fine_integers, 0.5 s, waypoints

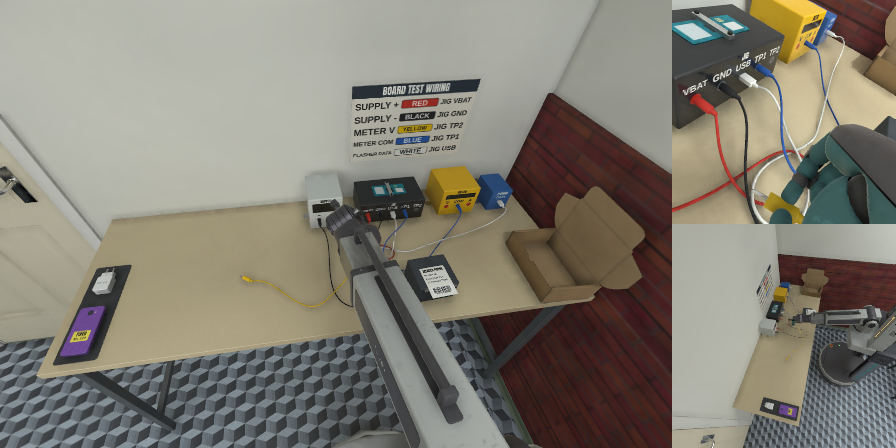R 684 93 81, 22 20 -96, 32 -94 -12, 0, tips 19 37 104, 19 57 103, 7 33 70, -8 28 64, -17 31 56. Base. Head 0 46. Camera 34 172 849, 69 0 -72, 0 -100 0
68387,9349,8091,-29180,-4576,-3704,0,1869,3692,10414,1912,5671,10337,694,3262,6985,-766,2849,6383,-1691,3090,5619,0,0,0,4,8040

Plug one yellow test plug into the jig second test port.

73634,-4251,7587,-28813,-2495,-3525,0,2036,5192,9415,2213,4320,9530,685,3268,7037,-789,2860,6256,-1685,3098,5700,-1,-22,1,-19,8038
